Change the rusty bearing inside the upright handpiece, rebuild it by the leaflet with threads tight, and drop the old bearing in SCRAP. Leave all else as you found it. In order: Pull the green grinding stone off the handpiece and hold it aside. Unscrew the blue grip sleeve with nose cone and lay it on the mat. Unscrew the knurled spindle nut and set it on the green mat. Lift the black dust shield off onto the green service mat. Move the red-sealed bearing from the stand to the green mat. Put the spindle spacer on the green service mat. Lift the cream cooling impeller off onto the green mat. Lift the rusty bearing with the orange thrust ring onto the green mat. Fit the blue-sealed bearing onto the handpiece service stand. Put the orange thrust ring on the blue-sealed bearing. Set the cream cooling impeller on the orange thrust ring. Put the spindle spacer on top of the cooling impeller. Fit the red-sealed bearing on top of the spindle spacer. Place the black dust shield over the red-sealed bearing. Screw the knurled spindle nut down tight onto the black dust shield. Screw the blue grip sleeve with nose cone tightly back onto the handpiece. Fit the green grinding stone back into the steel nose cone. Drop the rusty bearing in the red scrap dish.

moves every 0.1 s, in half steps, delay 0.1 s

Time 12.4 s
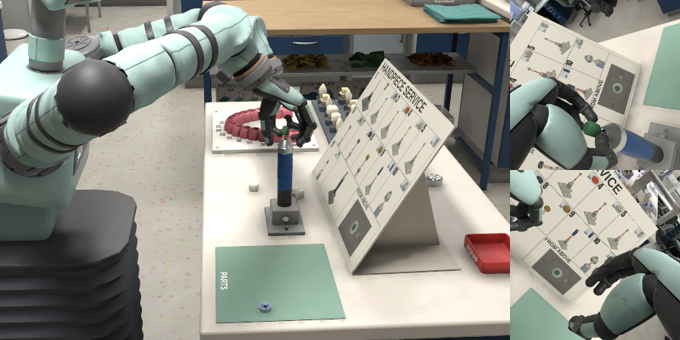C524 R511605518500600500600500506036t513515605i520564605m505564605e449565453 L514618552500600500415500552008t515476591i515447592m505463560e477581636

Li500505500
Li500505500
Li500505500
Li501505500
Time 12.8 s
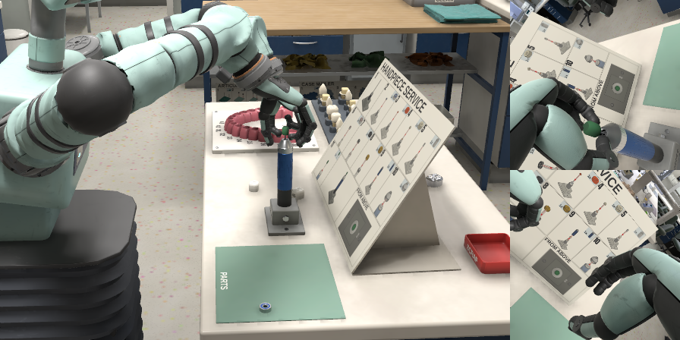C524 R511605518500600500600500506036t513515605i520564605m505564605e449565453 L514618552500600500415500552008t514479591i515453592m505463560e477581636

Li501505500
Lt500498499i500502498
Lt501493498i501505496m500501501
Lt501488496i502509493m500500499
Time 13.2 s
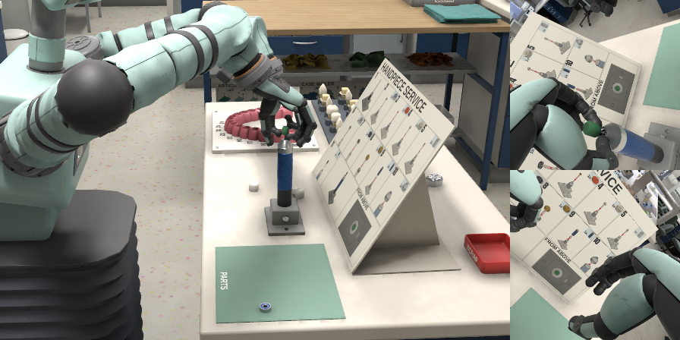C524 R511605518500600500600500506036t513515605i520564605m505564605e449565453 L514618552500600500415500552005t514477590i516455591m505463559e477581636

Lt501486494i503512491m500500498
Lm500500498
Lt501486494i502512492m500500498
Lm500500498
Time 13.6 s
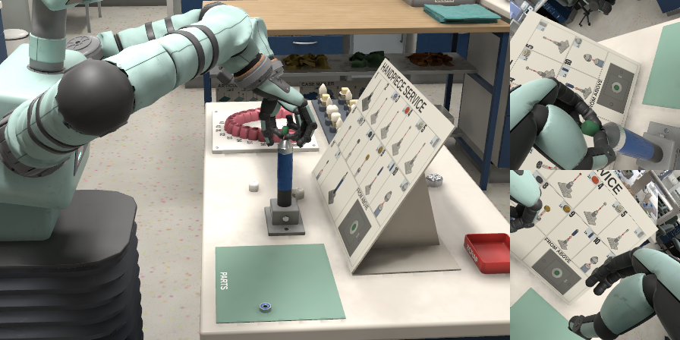C524 R511605518500600500600500506036t513515605i520564605m505564605e449565453 L514619552500600500415499552001t515473589i517458590m505460556e477581637

Lt501486494i502512493
Li502512492
Lt501486493i502512492
L493496503
L493492503t502485493i503513492m500501499
L493488503
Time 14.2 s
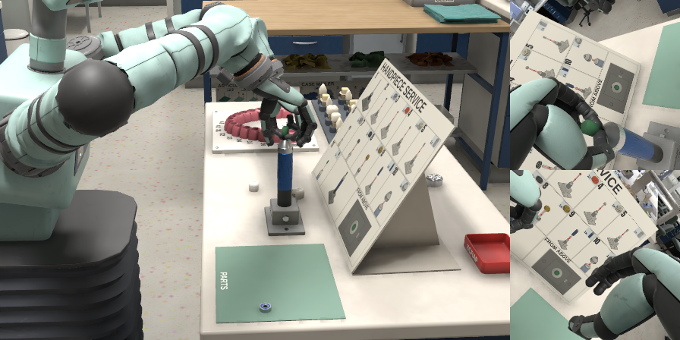C524 R512605518500600500600500506036t513515605i520564605m505564605e449565452 L514619552500600500415500552000t515472590i516459590m505460555e477581637

L493484503
L493484503i503513490m500501499
L492488504
hold
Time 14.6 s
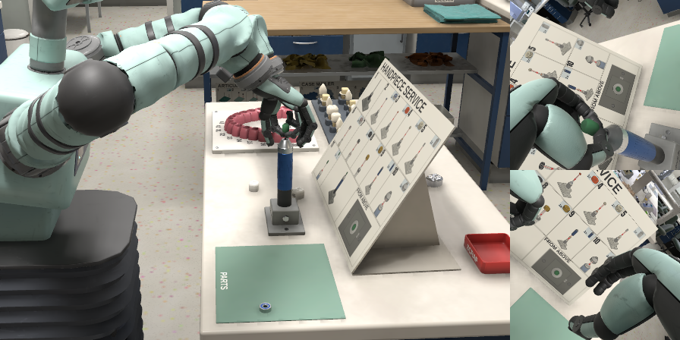C524 R511605518500600500600500506036t513515605i520564605m505564605e449565452 L514617551500600500415500552000t515470590i516459591m505461554e477580637

L493492503
hold
L492494504t501488493i503512491m500501499
L492500504t500491495i502510493
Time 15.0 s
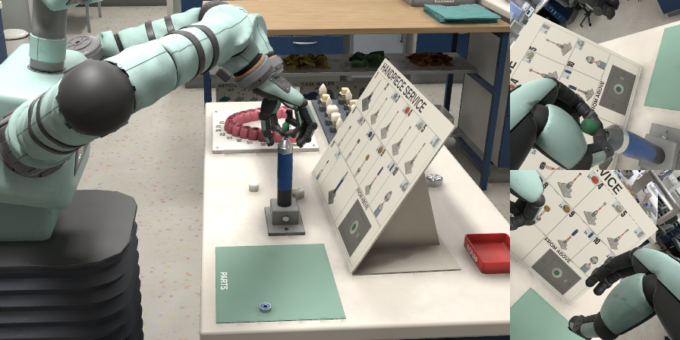C524 R512605518500600500600500506036t513515605i520564605m505564605e449565452 L514617551500600500415500552000t515470590i516459591m505462553e477580637

L493506503t500494497i501507496
Lt500498499i500503499m500499500
Lt501501500i499500500m500499501
Lt501502500i500499500
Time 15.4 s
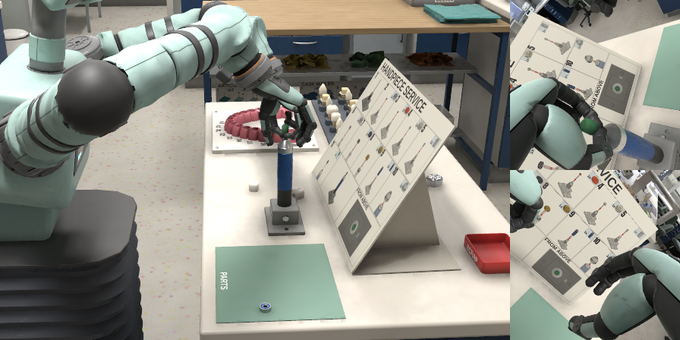C524 R511605518500600500600500506036t513515605i520564605m505564605e449565453 L514618551500600500415500552000t515470591i516458591m505462553e477581637

Lt500502500i500499500
L498498503t500503500i500498501
Lt500506501i499493501m500500501
Lt499512500i498483500m500501504
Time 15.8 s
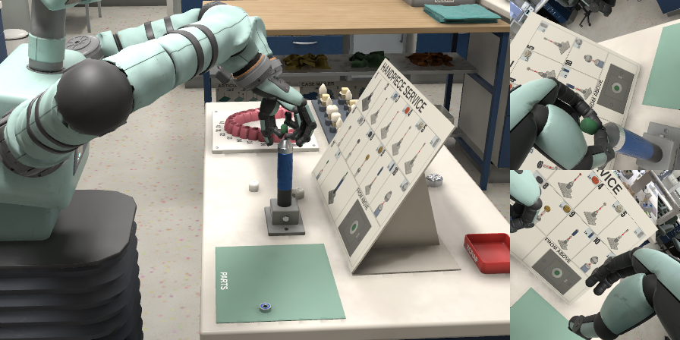C524 R511605518500600500600500506036t513515605i520564605m505564605e449565453 L514618552500600500415500552003t515474591i516455592m505461553e477581637

Lt499509499i498486499m500502508
Lt499504499i499492499m500501507
Lt500498500m500502508
Lt500497500m500500506
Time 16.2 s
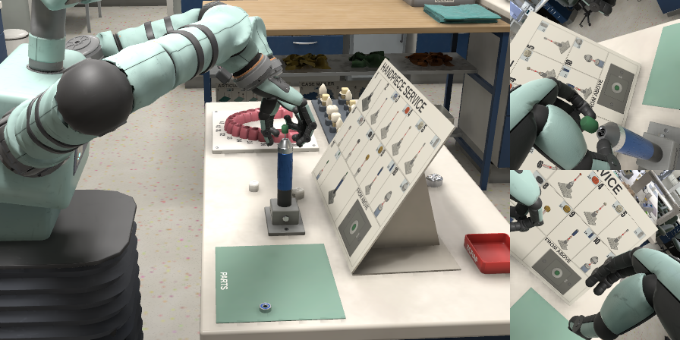C524 R511605518500600500600500506036t513515605i520564605m505564605e449565453 L514618552500600500415500552015t514481590i514443591m505463561e477581637

Lm500500505
Lm500499503
Lm499500502
hold
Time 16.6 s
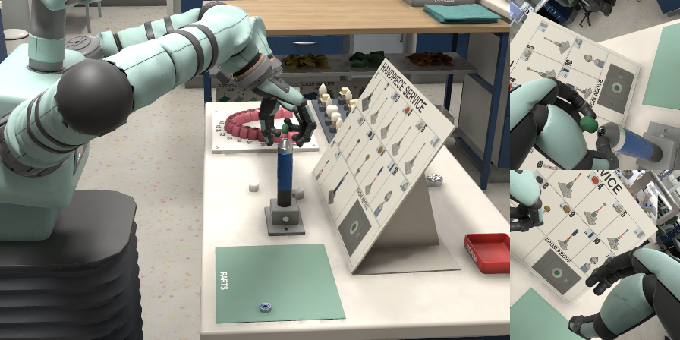C524 R511605518500600500600500506036t513515605i520564605m505564605e449565453 L514618552500600500415500552013t514479590i514443591m505463566e477581637

Lm499500500
L496496502m500500498
L495494504m500499497
Lm500500497
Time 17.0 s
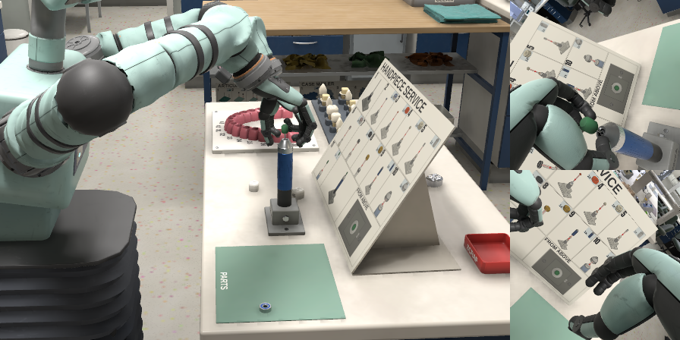C524 R511605518500600500600500506036t513515605i520564605m505564605e449565453 L513618552500600500415500552013t514479590i514443591m505463565e477581637

Lm501500498
hold
hold
L499486502m500500499
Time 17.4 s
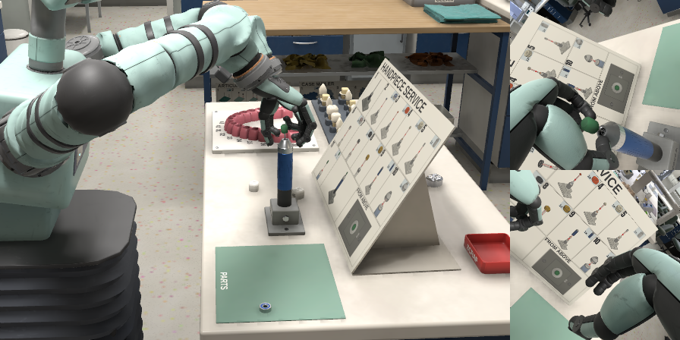C524 R511605518500600500600500506036t513515605i520564605m505564605e449565453 L513618552500600500415500552013t514479590i514443591m506463563e477581637

L498478503t500498500i500502500
L498482503t500495500i500505500
hold
Li500505500
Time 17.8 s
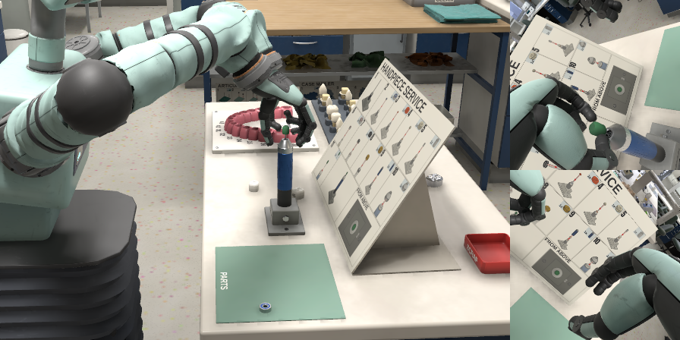C524 R511605518500600500600500506036t513515605i520564605m505564605e449565453 L514615552500600500415500552008t514475590i515446591m505463562e477579637

Li500505500
Lt500499500
Lt500498500i500505500
Lt500502500i500501500
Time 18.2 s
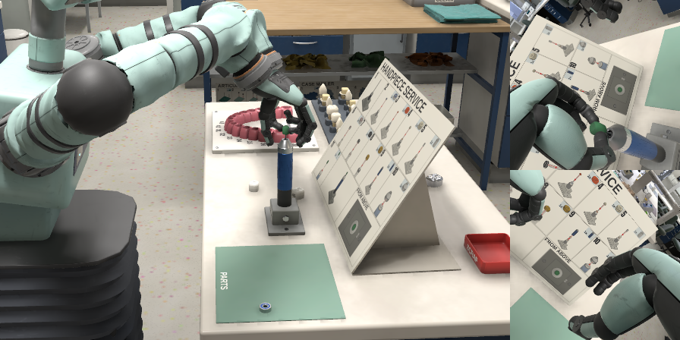C524 R511605518500600500600500506036t513515605i520564605m505564605e449565453 L514615552500600500415500552004t514474590i515450592m505463562e477579637

Lt500499499i500502499m500500499
Lt501498498i501503498m500500497
hold
L498490503t501496499i501504499m500500497
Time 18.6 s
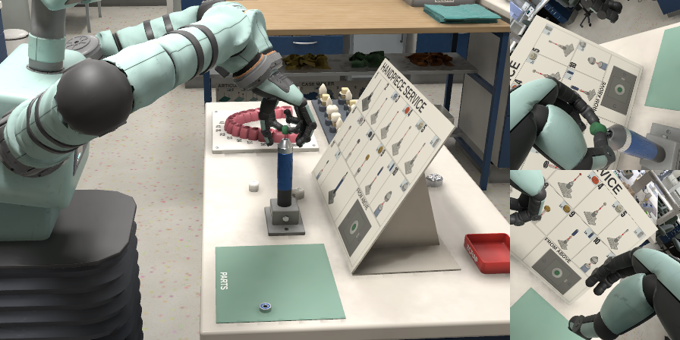C524 R511605518500600500600500506036t513515605i520564605m505564605e449565453 L514615552500600500415500552004t515474590i516452591m505463560e477579637

L498482503m500500497
hold
Lt500496499i500504498m500500497
L497496500
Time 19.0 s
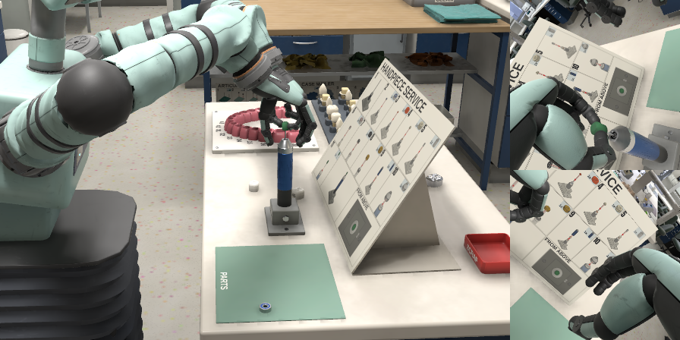C524 R511605518500600500600500506036t513515605i520564605m505564605e449565453 L514613552500600500415500552003t515473590i516452592m505463557e476578637

Lm500500498
L498494503
L497480505
L496468509
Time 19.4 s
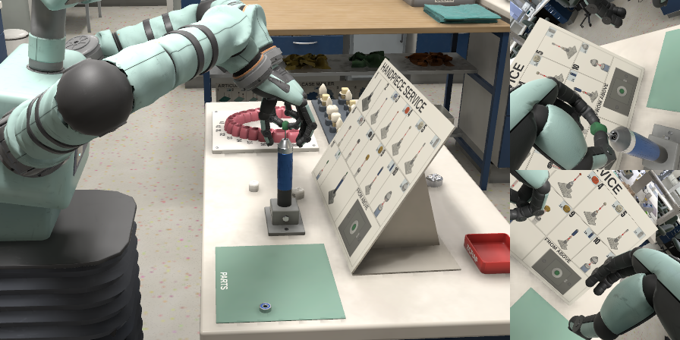C524 R511605518500600500600500506036t513515605i520564605m505564605e449565453 L514611552500600500415500552003t515473590i515452592m505463555e476577637

L494474535
R497498505500502500500 L493486564
R498498516500516500500 L490496579
R500500527500534500500 L487502584500504500500
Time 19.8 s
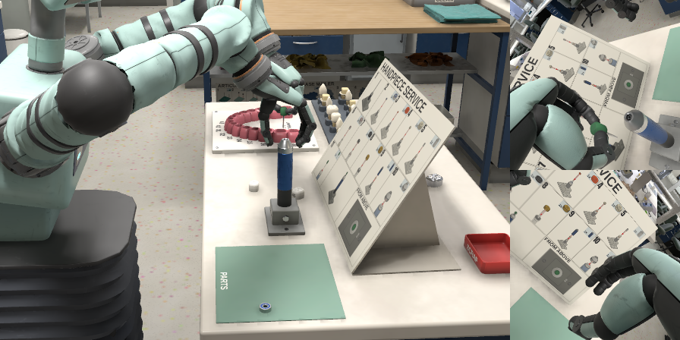C524 R511605519500600500600500501036t513515605i520564605m505564605e451564454 L513608563500600500415500552003t515473590i515452592m505463555e473577647

R501502540500554500500 L485504580500516500500
R500502552500572500500 L480506572500528500500
R500504559500586500500 L477508567502532501500
R499506566498596499500 L475508566502534501500
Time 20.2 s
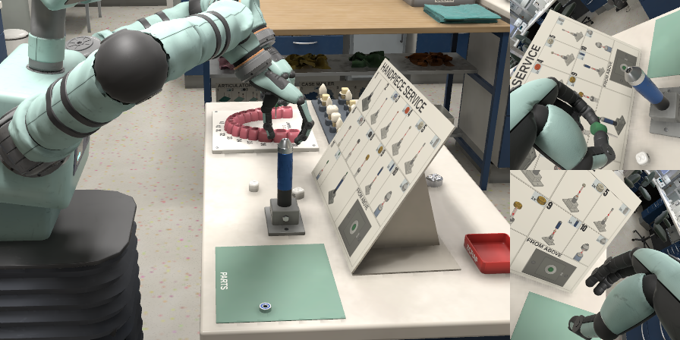C524 R512606530499600501587501451036t513515605i520564605m505564605e462556472 L509610579501600500425501566003t515473590i515452592m505463555e467582664

R499506566498600499500 L474508567500534500500
R500506562500602500500 L472510566500534500500
R498508558500600500500 L472510563502534501500
R499510553500594500500 L473508562500534503500
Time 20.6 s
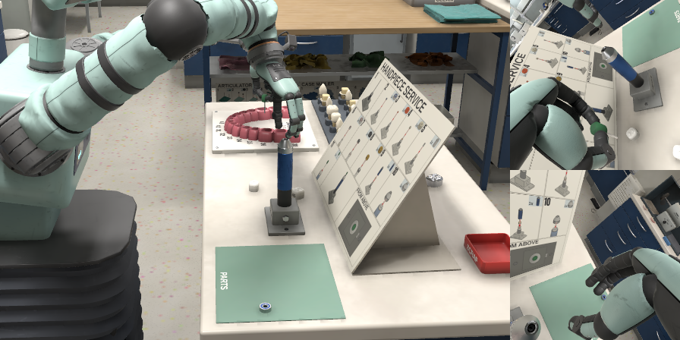C524 R513608544500600500528500404036t513515605i520564605m505564605e471553501 L503613594501600500445501583003t515473590i515452592m505463555e458589677

R499510543500580500500 L476508554500530503500
R498510530500564500500e505514575 L483506542500524500500
R500516517500544500500e503512551 L489500522500514500500
R499520509500528500500 L494498505
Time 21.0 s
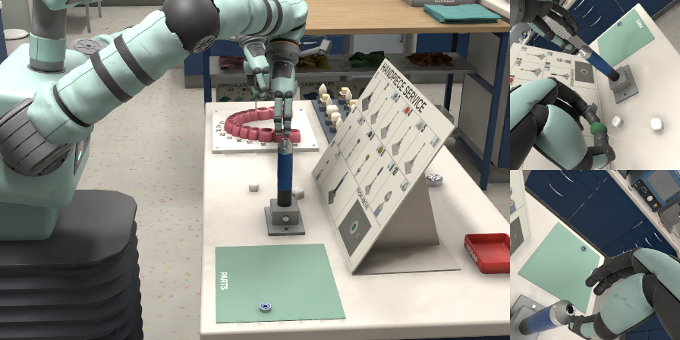C524 R513612552500600500477500403036t513515605i520564605m505564605e473556518 L500615604501600499460501592003t515473590i515452592m505463555e452592683

R499514502 L498498496502500501500
R498506496501502498500 L499498494
R497498498501500498500
hold
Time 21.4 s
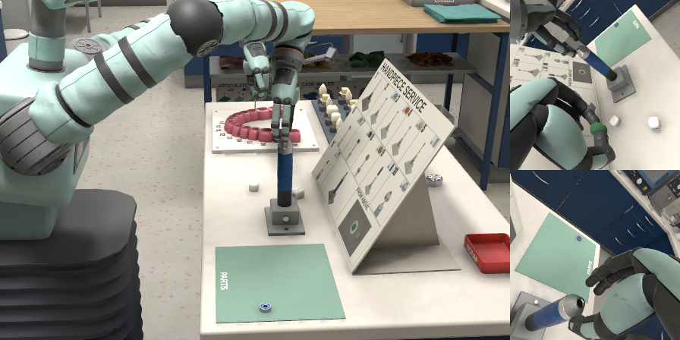C524 R513614552500600500472500404036t513515605i520564605m505564605e474558519 L500615604500600500460500592003t515473590i515452592m505463555e452592683

hold
hold
R499498494 L498498496
R497498493
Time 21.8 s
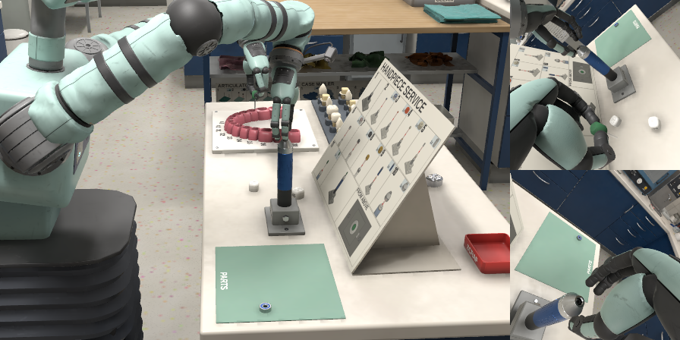C524 R513614552500600500472500404036t513515605i520564605m505564605e474558519 L500615604500600500460500592003t515473590i515452592m505463555e452592683

L498496496
hold
hold
hold
R501512496
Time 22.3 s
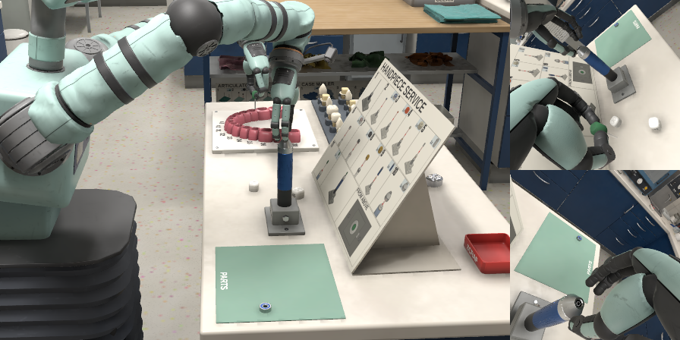C524 R513614552500600500472500404036t513515605i520564605m505564605e474557518 L500615604500600500460500592003t515473590i515452592m505463555e452592683

R502526494
R499532494 L498498496
R498534496
R497534498
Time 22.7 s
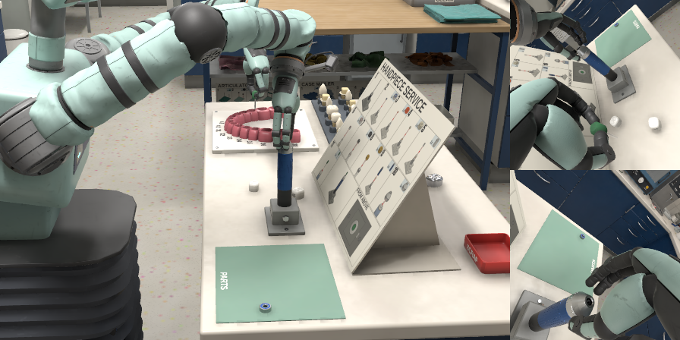C524 R513620552500600500472500404036t513515605i520564605m505564605e477562517 L500615604500600500460500592003t515473590i515452592m505463555e452592683

R497530498
R497516498
hold
hold
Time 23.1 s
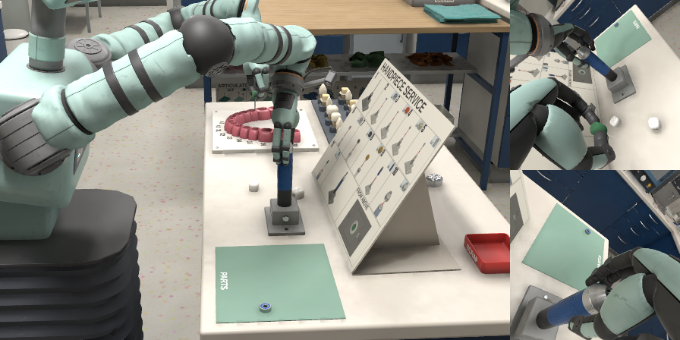C524 R513625552500600500472500404036t513515605i520564605m505564605e478565516 L500615604500600500460500592003t515473590i515452592m505463555e452592683

Rt500503500i500497500m500498500
Rt500505500i500495500m500495500
Rt500505500i500495500
Rt500505500i500495500m500495500
Rt500504500i500495500m500495500
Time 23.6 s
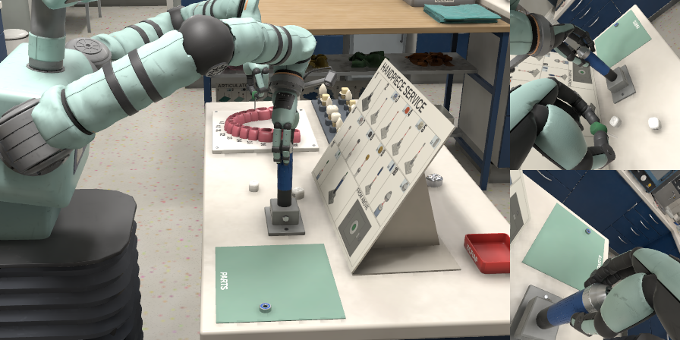C524 R513625552500600500472500404027t513519605i520559605m505559605e478565516 L500615604500600500460500592003t515473590i515452592m505463555e452592683

Rt500499500i500495500m500495500
Rt500501500i500499500m500499500
Rt501512497i499495498m500496498
Rt502524493i499490497m500491496
Rt503531488i498486495m499487494
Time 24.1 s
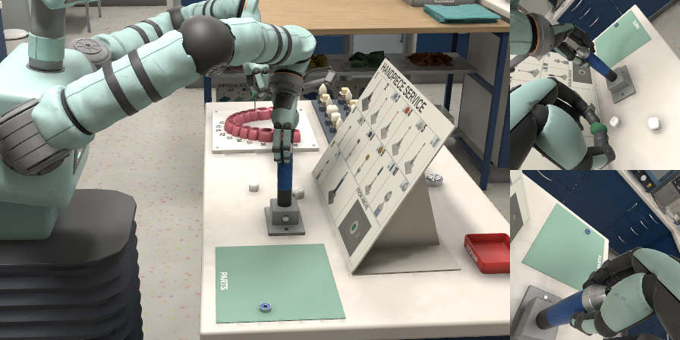C524 R513625552500600500472500404023t513520605i520556605m505557605e478565516 L500615604500600500460500592003t515473590i515452592m505463555e452592683

R497498498500498500500
R497498498500488500500i498485495m499486494
R497496498500476500500
R497496498500460500500
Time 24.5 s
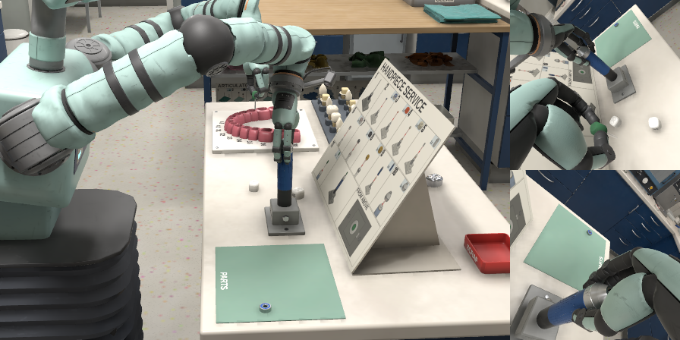C524 R513625552500600500478500402021t514523604i520556605m504556605e478564516 L500615604500600500460500592003t515473590i515452592m505463555e452592683

R498498496500448500500
R498498496500444500500t498528489m501488495
R498496496501444498500
R500496497501442498500t493527489e499496467
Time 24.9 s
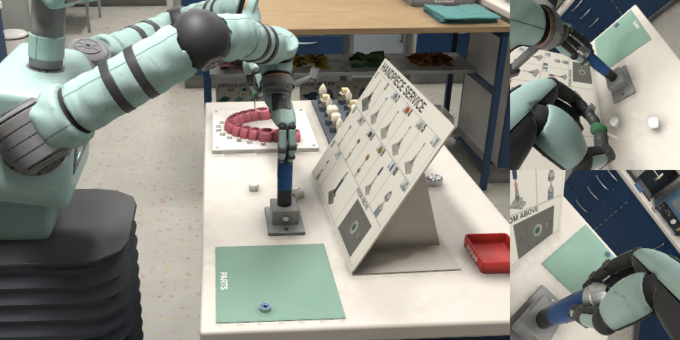C524 R513625552500600500516500401019t520523604i520556605m504555604e476560511 L500615604500600500460500592003t515473590i515452592m505463555e452592683

R500498497500444500500
R500498497500454500500
R500498497500468500500t492528488
R498498496502484501500
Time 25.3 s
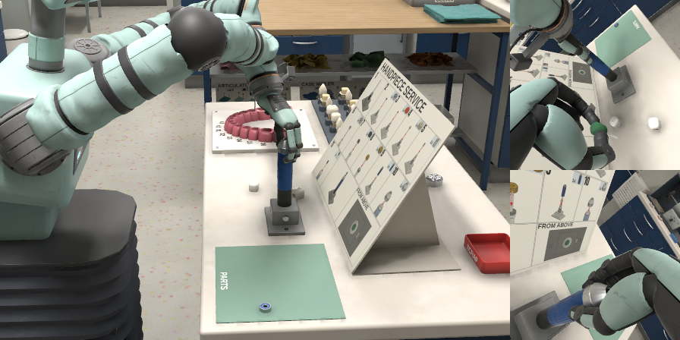C524 R513625552500600500551500414020t515523604i521555605m505556605e476559505 L500615604500600500460500592003t515473590i515452592m505463555e452592683

R496496495502494501500
Rt500527489i497487496m499486494
R495498494500502500500
R495498494500500500500t501525490i498489496m500487495
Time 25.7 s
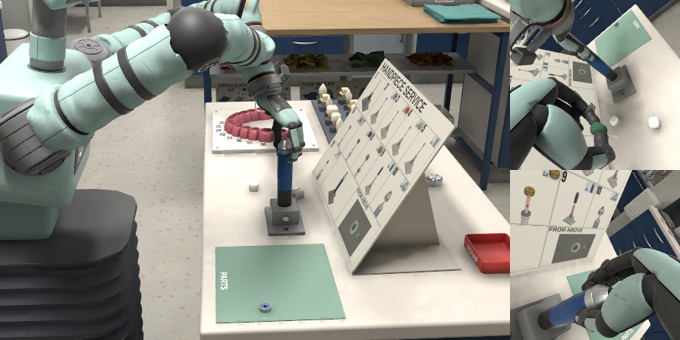C524 R514625552500600500556500417020t511523604i521554605m505557605e476559504 L500615604500600500460500592003t515473590i515452592m505463555e452592683

R495498494500482500500t500522492i498490497m500489496
R495498494500458500500t500519494i498491498m500490497
R495498494500434500500t500518495i498493498m500491497
R496498492502414501500t500517495
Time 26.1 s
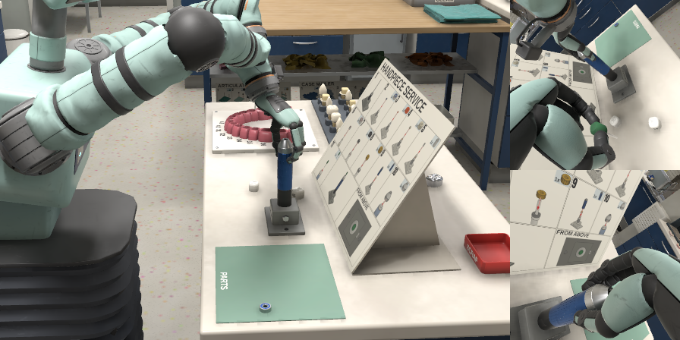C524 R514625552500600500573500432021t511522604i520555605m505557605e475559498 L500615604500600500460500592003t515473590i515452592m505463555e452592683

R496498492502406501500t500516496i499493498
R496498492500404500500t499516496i499494498m500492498
R496498492500404500500t499515496m500493498
R497498493502404501500
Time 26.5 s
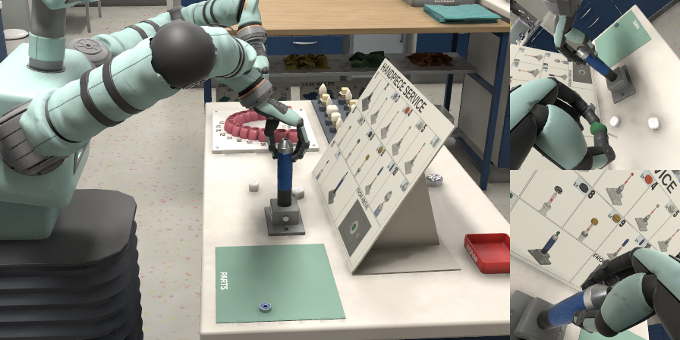C524 R513625552500600500600500497022t512522605i521556605m506557605e471563479 L500615604500600500460500592003t515473590i515452592m505463555e452592683

R497500493502404501500t499513496
R497500493502406501500
R500498493502424501500m499492497
R500498493502450501500t499509498i499494499m499494498
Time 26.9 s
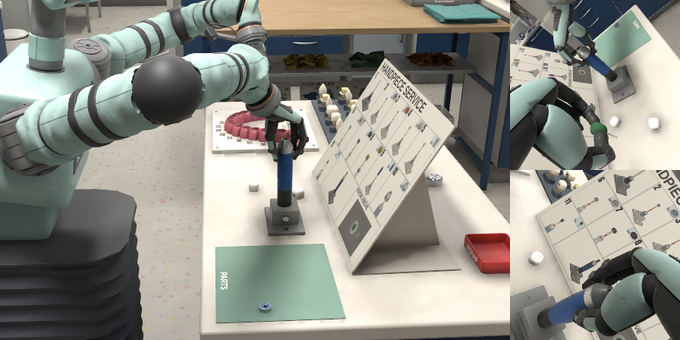C524 R513625552500600500578500563022t512523604i521556605m506558606e468570467 L500615604500600500460500592003t515473590i515452592m505463555e452592683

R499498494500494500500t500503499i499498499m500498499
R499498494500540500500t500499500i500501500m501501500
R499500494500578503500t500499500i500501500m501501500
R500500497500604503500t500498500i500501500m500501500
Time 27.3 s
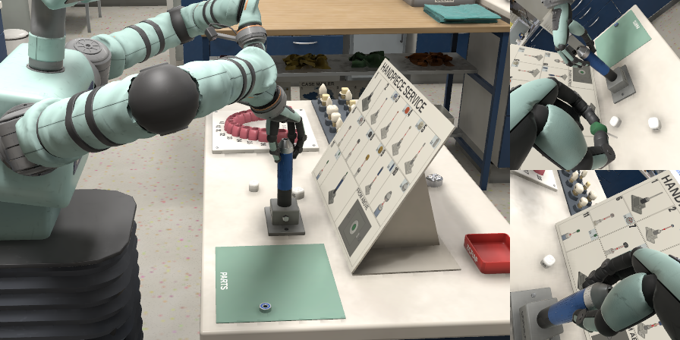C524 R513625551500600500582500557025t513522604i521558606m506560606e469568470 L500615604500600500460500592003t515473590i515452592m505463555e452592683

R498498499500614500500t500497500i500501500m500502500
R498496499498616499500t500494500i499504500m500504500
R498496499498616499500i499505500m499503500
R498496499498616499500i499503499
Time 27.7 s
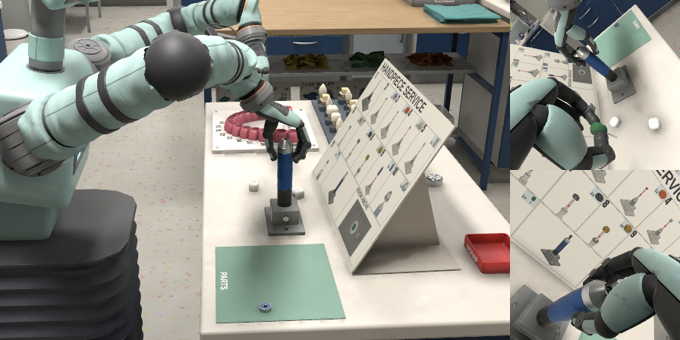C524 R513625551499600501597501476031t513518604i521561606m506562606e473560489 L500615604500600500460500592003t515473590i515452592m505463555e452592683

R498498499497614500500t500499500
R497498498497616500500
R497498498498616499500
R497498498500614500500
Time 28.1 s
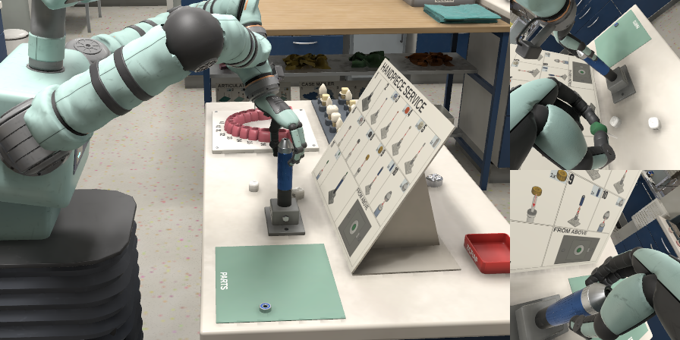C524 R513625551500600500544500410035t512516604i520563605m505563606e476560508 L500615604500600500460500592003t515473590i515452592m505463555e452592683

R497498498500612500500e516534553
R497498498500612500500 Lt499497499i501505497m500499499
R497498498500612500500
R498496499500610500500
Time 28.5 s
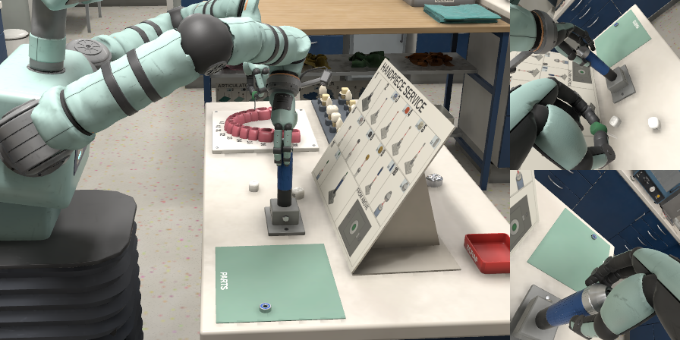C524 R513625551500600500460501408035t512516604i520563605m505563606e479567517 L500615604500600500460500592003t514473590i515452592m505463554e452592683

R497498498500610500500e516532499
R497498498500612500500
R497498498500612500500
R496500495500612500500
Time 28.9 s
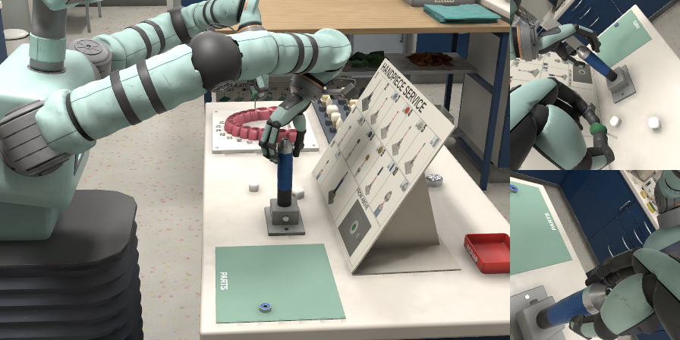C524 R513625552501600500404501470035t512516604i520563605m505563606e483575510 L500615604500600500460500592004t514473590i515452591m505462554e452592683

R497500493502612501500
R496498495502608501500t500503500i500498500m500496499
R497496498501588498500t500505500i500496500m500494499e491536417
R496496499501564498500i500496501
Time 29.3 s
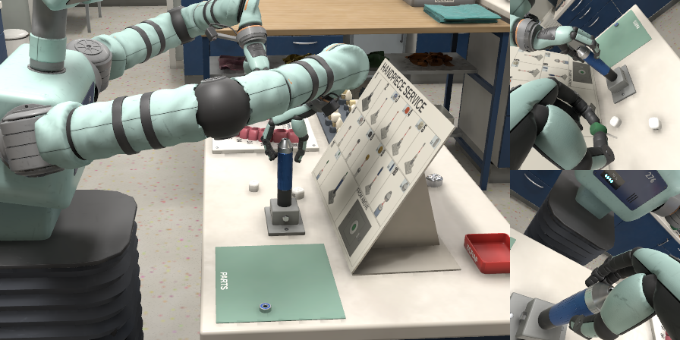C524 R513626551499600499413500549032t513517604i520562605m505561605e484585489 L500615604500600500460500592004t514473590i515452591m505462554e452592683

R497496500503536500500t500504500i500497501m501500500
Rt500504500i500496500m500501500
Rt500499500i500494500
Ri500494500
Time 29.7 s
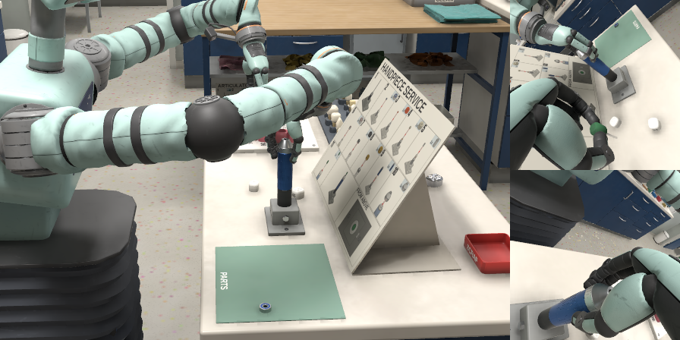C524 R513625551500600500427500568026t513521604i520558605m506560605e483587485 L500615604500600500460500592004t514473590i515452591m505462554e452592683

R496496499500496500500t500504499i499498499m500497499
R496498499500476500500t501510498i499496498m500495499
R498498499500450497500t501513497i499495498m500494498
R498498499498420499500t501509498i499496499m500497499
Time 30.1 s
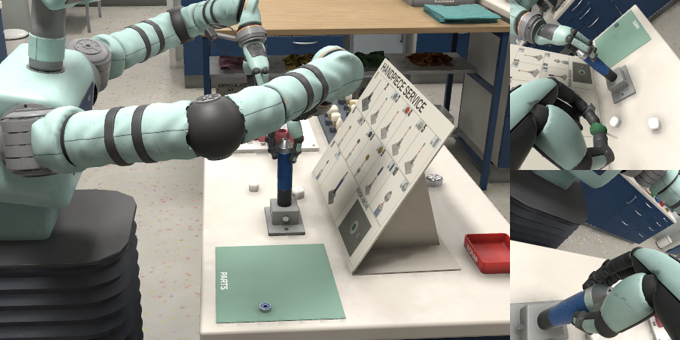C524 R513625551500600500418499558023t513522604i520556605m505559605e484585490 L500615604500600500460500592004t514473590i515452591m505462554e452592683

R497498500500398500500t500509498i499495499m500496499
R496498502500388500500
R496496499501386498500t500510498m500495499
R496496499500386497500t499512497i499494499
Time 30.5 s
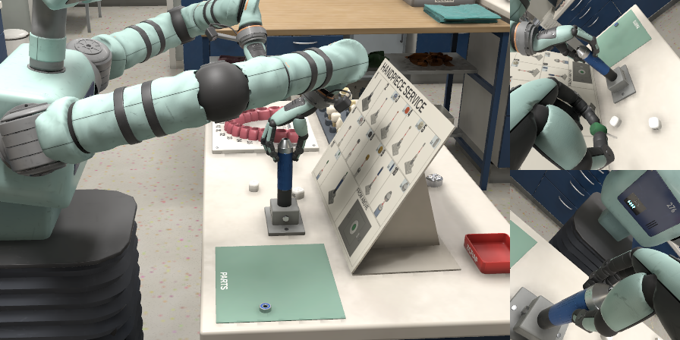C524 R513625551500600500401500485023t514522604i520556605m505558605e483574511 L500615604500600500460500592004t514473590i515452591m505462554e452592683

R494498498500386497500
R494498498498386499500
R494498498498386499500
R495496497500384500500
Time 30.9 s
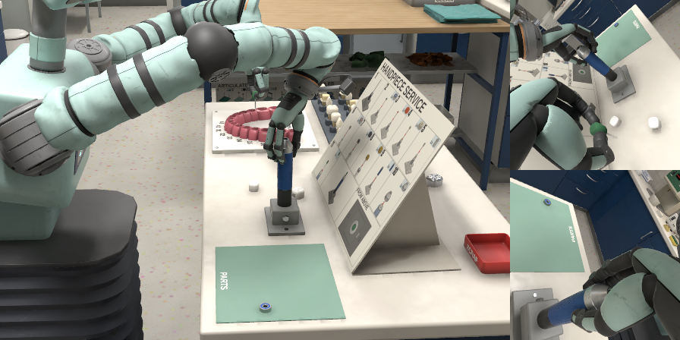C524 R514625552500600500446500416023t514522604i520556605m505558605e478564518 L500615604500600500460500592004t514473590i515452591m505462554e452592683

R495496497500384500500 Lt501496499i501504498
R495498497500386500500
R495498497500386500500t497513496
R493498495503384500500e492486425
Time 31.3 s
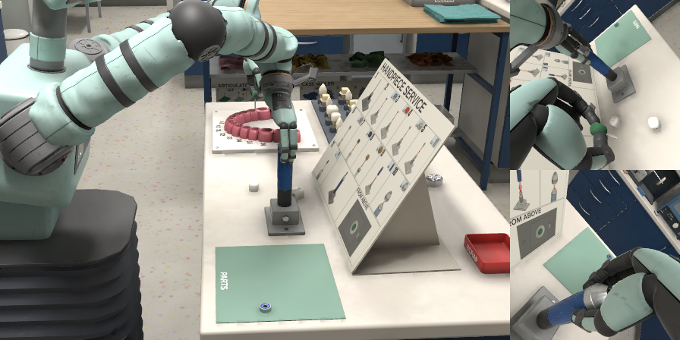C524 R514625552500600499529499404023t514522604i520556605m505558605e474556510 L500615604500600500460501592004t514473590i516452592m505462554e452592683

R496498495503384500500e494498409
R496498495502386501500
R496498495502386501500
R496498495503386500500
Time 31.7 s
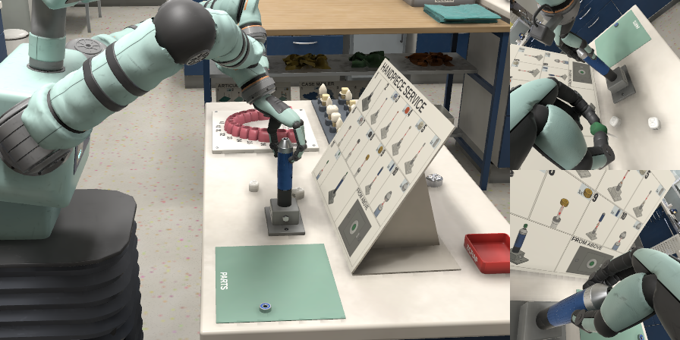C524 R513625552500600499592500461023t514521604i520556605m505557605e471556490 L500615604500600500460501592004t514473590i516452592m505462554e452592683

R496498495503386500500
R496498495503384502500
R496496495503388502500
R498496496503410500500t496512497i500494498m500495498
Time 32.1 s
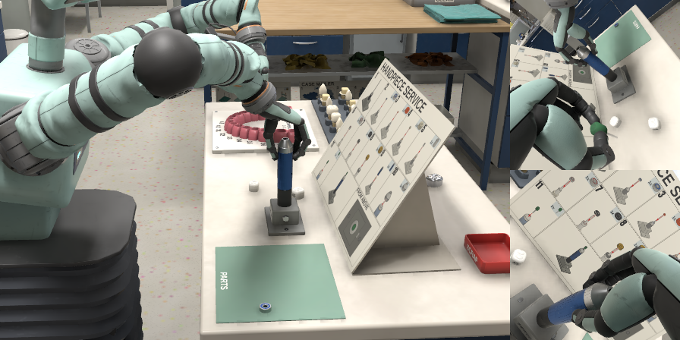C524 R513625552499600498590501544022t514522604i520557605m505558605e468565471 L500615604500600500460500592004t514473590i516452592m505462554e452592683

R500496497504440498500t497509498i500495499m500496499
R500496497504488501500t499503500i500498500m500499500
R500496497502538501500t501500500i499501500m500501500
R498498499502578501500t500499500i499502500m500501500
